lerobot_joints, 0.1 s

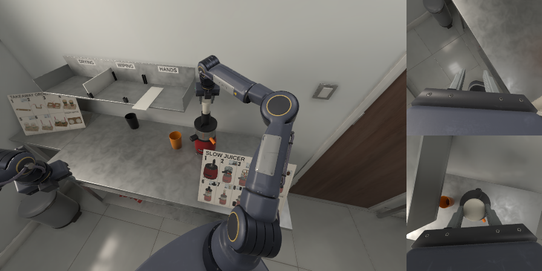R joints 32 40 53 61 117 -78 35, 627 -375 1168, 34 -15 -93, -40 -91 0, 49. L joints 44 25 55 100 125 -59 41, 508 290 1092, 31 6 -95, 20 -98 0, 42. Torso joints 588. Base. Head -29 46. Camera 44 -39 1603, 61 -33 -72, -48 -88 0
{"right_j1.pos": 32.0, "right_j2.pos": 39.7, "right_j3.pos": 52.7, "right_j4.pos": 61.1, "right_j5.pos": 117.0, "right_j6.pos": -77.7, "right_j7.pos": 35.3, "right_grip.pos": 45, "left_j1.pos": 44.2, "left_j2.pos": 25.1, "left_j3.pos": 55.1, "left_j4.pos": 100.3, "left_j5.pos": 125.2, "left_j6.pos": -58.7, "left_j7.pos": 40.8, "left_grip.pos": 38, "t1.pos": 587.9, "forward.pos": 0.0, "left.pos": 0.0, "turn_left.pos": 0.0, "pan.pos": -28.6, "tilt.pos": 45.9}

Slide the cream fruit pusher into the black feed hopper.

{"right_j1.pos": 32.1, "right_j2.pos": 39.6, "right_j3.pos": 52.7, "right_j4.pos": 61.4, "right_j5.pos": 117.0, "right_j6.pos": -77.6, "right_j7.pos": 35.5, "right_grip.pos": 36, "left_j1.pos": 44.2, "left_j2.pos": 25.1, "left_j3.pos": 55.1, "left_j4.pos": 100.3, "left_j5.pos": 125.2, "left_j6.pos": -58.7, "left_j7.pos": 40.8, "left_grip.pos": 38, "t1.pos": 587.9, "forward.pos": 0.0, "left.pos": 0.0, "turn_left.pos": 0.0, "pan.pos": -28.5, "tilt.pos": 45.9}
